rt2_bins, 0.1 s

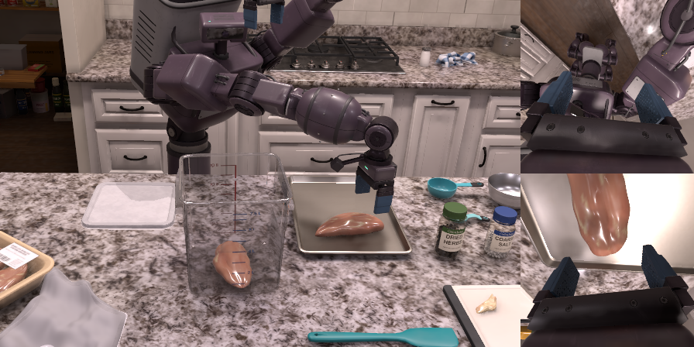R 891 -145 83, 0 -1 -100, -86 51 -1, 94. L 452 -83 435, 0 0 -100, 0 -100 0, 94. Camera 1525 -1278 782, -59 67 -45, 74 68 3

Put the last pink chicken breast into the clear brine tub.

0 128 128 117 128 128 128 0 128 128 128 128 128 128 0
